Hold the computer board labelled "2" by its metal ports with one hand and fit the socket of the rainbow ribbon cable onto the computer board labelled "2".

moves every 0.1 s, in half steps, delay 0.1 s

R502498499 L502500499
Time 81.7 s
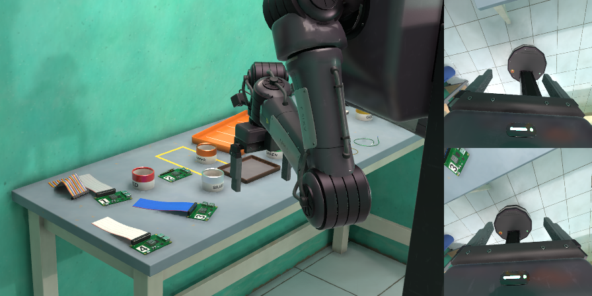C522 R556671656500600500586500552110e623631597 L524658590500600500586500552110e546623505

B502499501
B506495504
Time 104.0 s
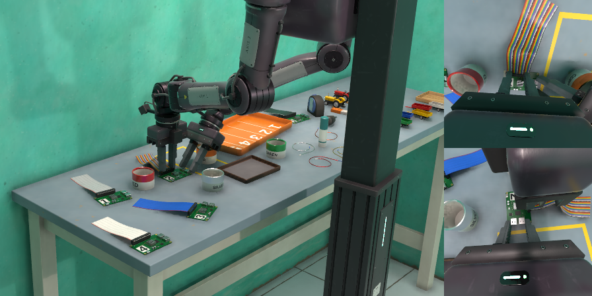C522 R480712730457578454427500569030e580630753 L467710726500600500568500573026e519631656

R501498497500500500500 L496500502
L498492501
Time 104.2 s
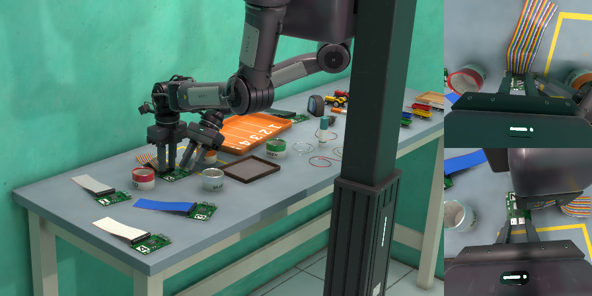C522 R480712730456578455428500569030e580630753 L467710726501600500569500573026e518631656

L500490500
R505498497 L504494498503500501536
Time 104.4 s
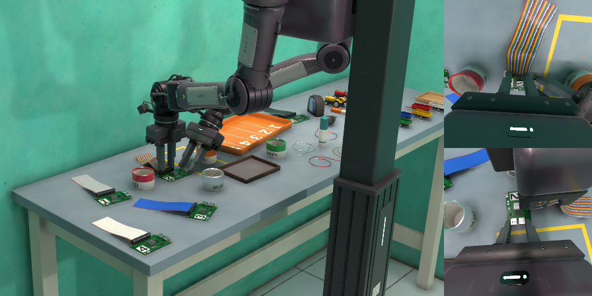C522 R480712730456578454428500569030e581630753 L466709726500600500568500573026e519631656

hold
L502498499500500500500
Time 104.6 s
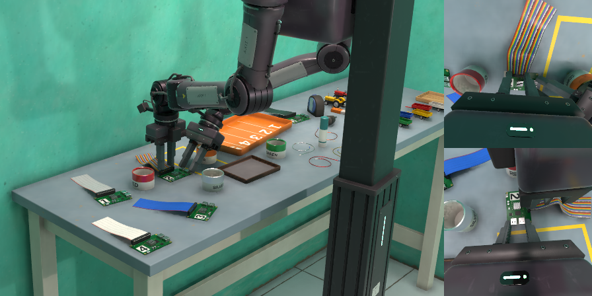C522 R480712730457578454427500569030e581630753 L466709726500600501568499573026e519631655

hold
hold
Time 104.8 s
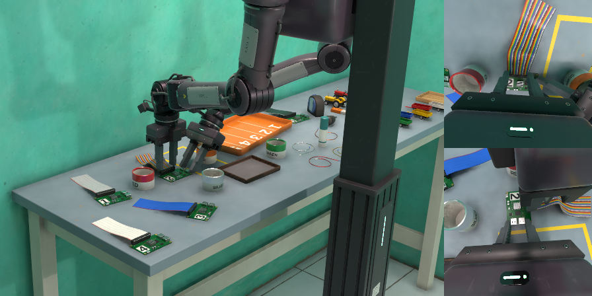C522 R480712730457578454427500569030e581630753 L466709726500600501568499573053e519631656

hold
L502500499
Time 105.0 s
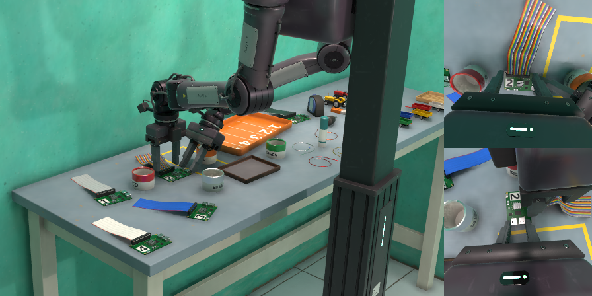C522 R480712730457578454427500569030e581630753 L466709726500600501568499573062e519631656

L502504499
L502510499
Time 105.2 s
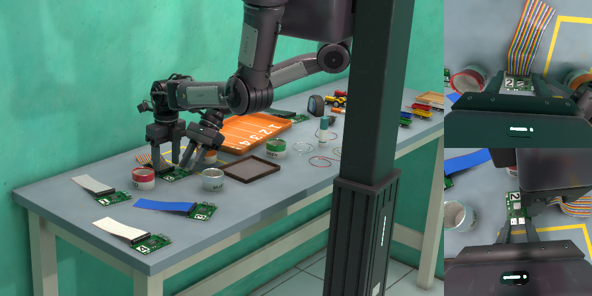C522 R480712730457578454427500569030e581630753 L466709726500600501568499573062e519631656

L502514499
L502516499
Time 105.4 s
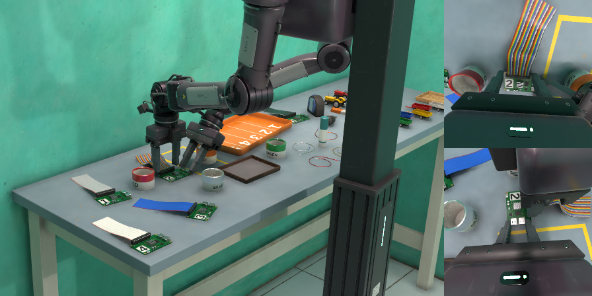C522 R480712730457578454427500569030e581630753 L466710726500600501568499573062e519631656

hold
L502502499
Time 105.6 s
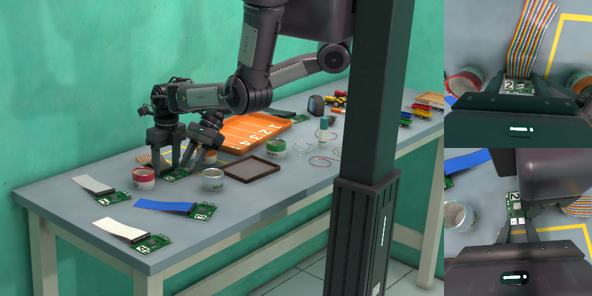C522 R480712730457578454427500569030e581630753 L466712726500600501568499573062e518631656

hold
L502500499500500500460
L502498499500500500460
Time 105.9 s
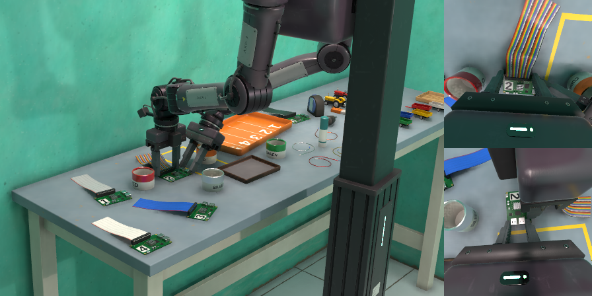C522 R480712730457578454427500569030e581630753 L466712726500600501568499573062e518631656

L502498499500500500460
hold
L501500497500500500460
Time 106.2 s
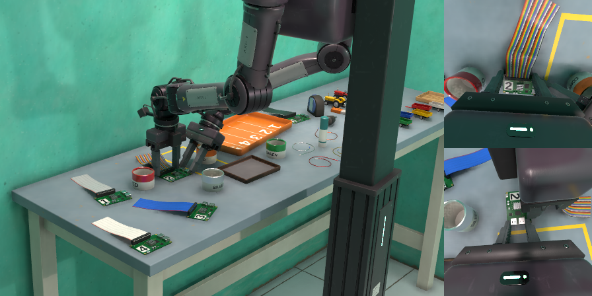C522 R480712730457578454427500569030e581630753 L466712726500600501568499573055e518631656

L502498499500500500490
L502498499500500500490
L502496499500500500490
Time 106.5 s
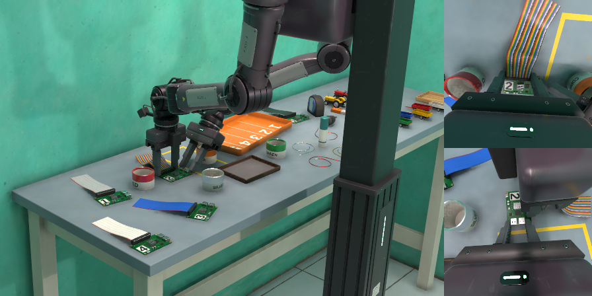C522 R480712730457578454427500569030e581630753 L466712726500600500568499573055e518631656

L502494499
R502500499 L502494499
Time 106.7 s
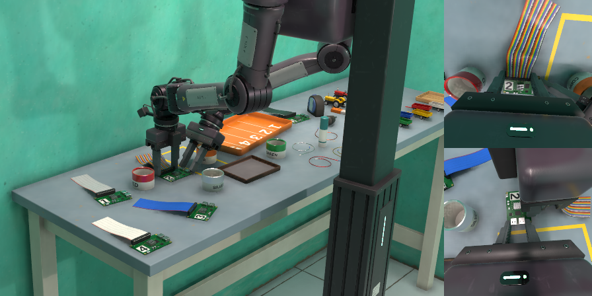C522 R480712730456578454427500569030e581630753 L466712726500600500568500573055e518631656

hold
hold
L502500499
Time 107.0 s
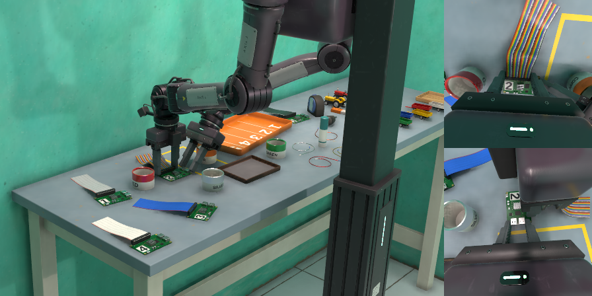C522 R480712730456577454427500569030e581630753 L466712726500600500568500573055e518631656

R502502499500500500512 L502502499502500499510
L502502499502500499507
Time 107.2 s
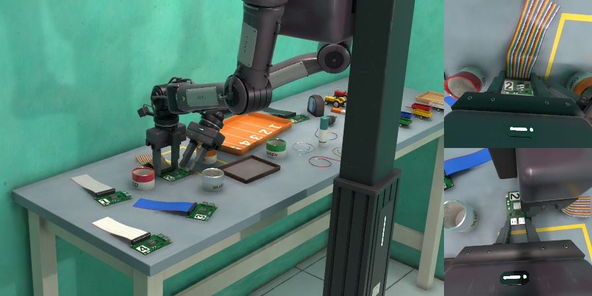C522 R480712730456577454427500569030e581630753 L466712726500600501568499573055e518631656

hold
L502500499500500500500
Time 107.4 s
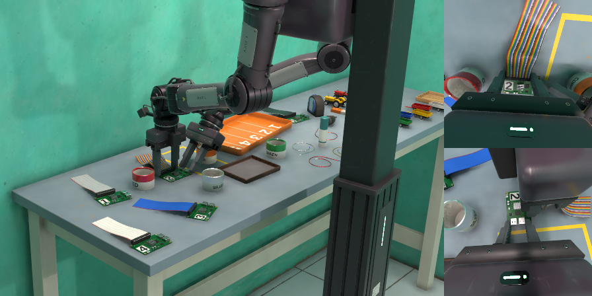C522 R480712730456577454427500569030e581630753 L466712726500600501568499573057e518631656

hold
hold
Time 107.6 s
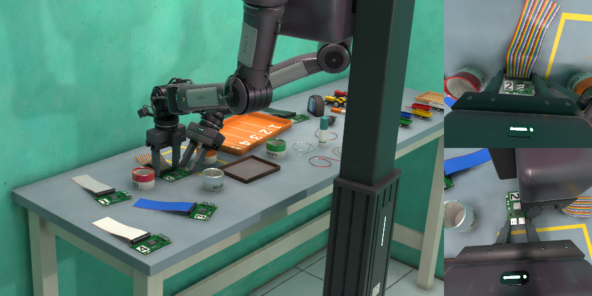C522 R480712730456577454427500569030e581630753 L466712726500600501568499573062e518631656

hold
hold
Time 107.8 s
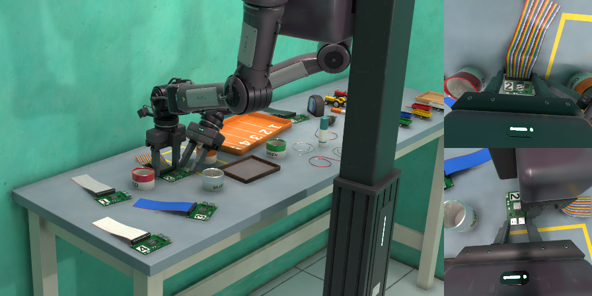C522 R480712730456577454427500569042e581630753 L466712726500600501568499573062e518631656

R502498499 L502496499
R506490504 L502486499
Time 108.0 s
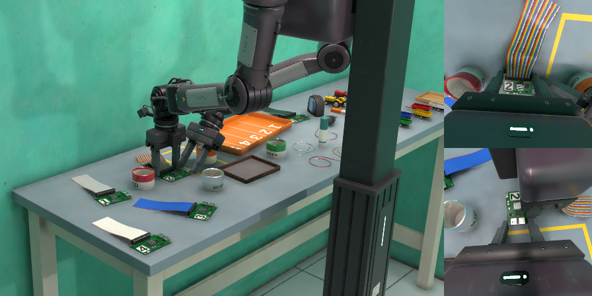C522 R480712730456577454427500569042e581630753 L466712726500600501568499573062e518631656

R512478512 L502474499
R521460521 L504452498
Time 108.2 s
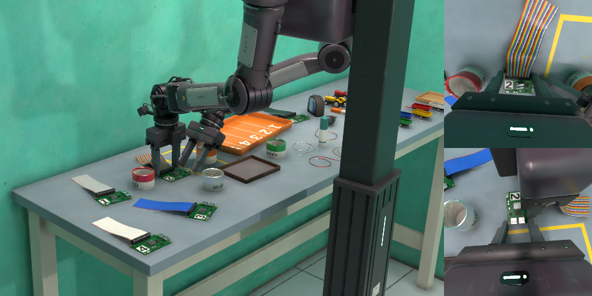C522 R481710731456577454427500569042e583630753 L466709726500600501568499573062e519631656

R530442530502500499500 L504430498
R539430539 L502414499
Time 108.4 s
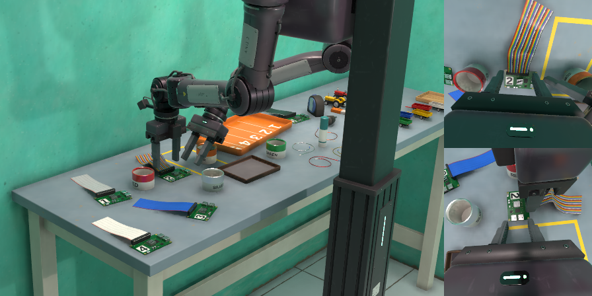C522 R484704734456578455428500569042e588630755 L466702726500600501568499573062e520631654

R539422544 L501410497
R535428541499498498500 L501426497
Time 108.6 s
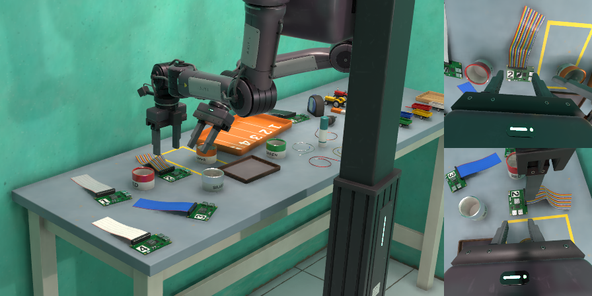C522 R489695739456578455428499569042e593629757 L466692726500600501568499573062e521631653

R529442533 L502448499
R518462520 L500472500
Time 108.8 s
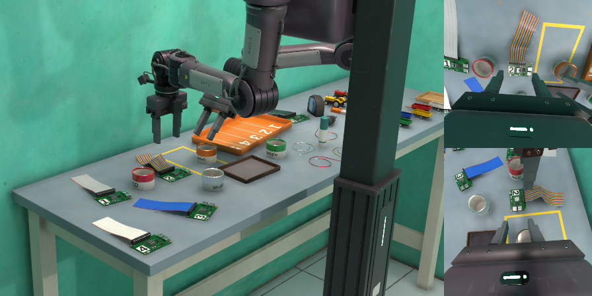C522 R492689743457578455427500569042e595629760 L466686726500600501568499573062e521631653

R511478510 L499488498
R505490502
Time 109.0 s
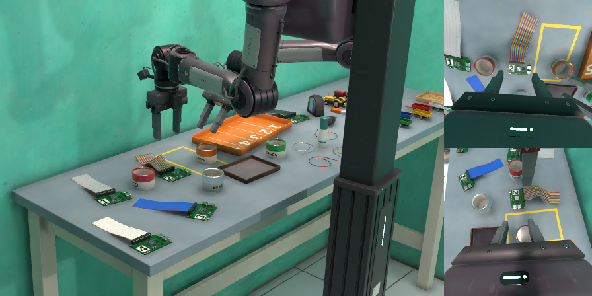C522 R493686745457578455427500569042e596628761 L466685726500600501568499573062e521631654

R502496499
hold
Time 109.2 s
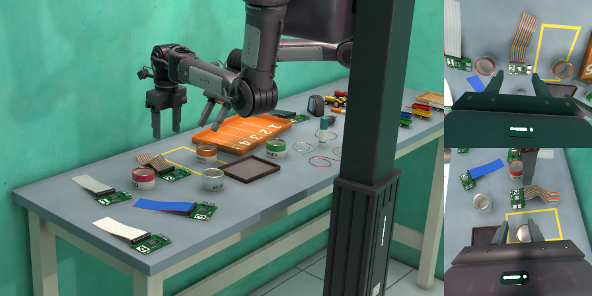C522 R493686745458578455427500568042e596628761 L466685726500600501568499573062e521631654

hold
hold
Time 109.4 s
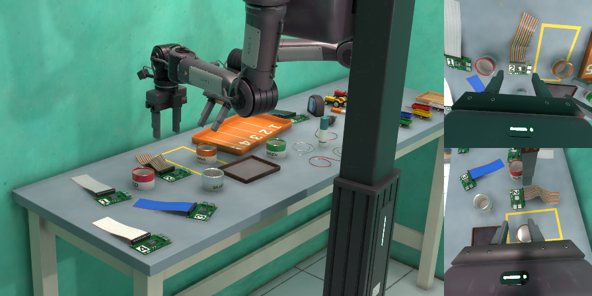C522 R493686745458578454427500568042e596628761 L466685726500600501568499573062e521631654

hold
hold
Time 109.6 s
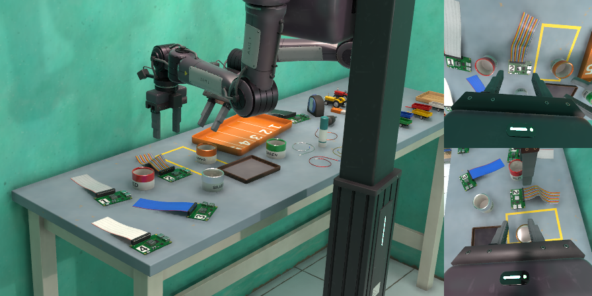C522 R493686745458578454427500568042e596628761 L466685726500600501568499573062e521631654

hold
hold
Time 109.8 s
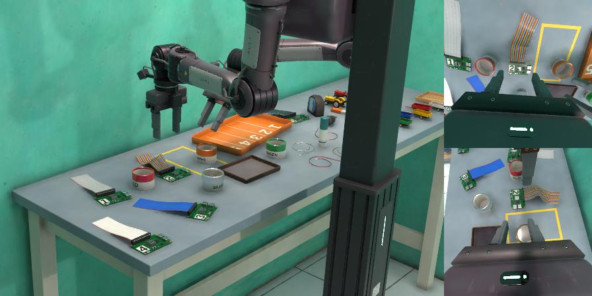C522 R493686745458578454427500568042e596628761 L466685726500600501568499573062e521631654

done
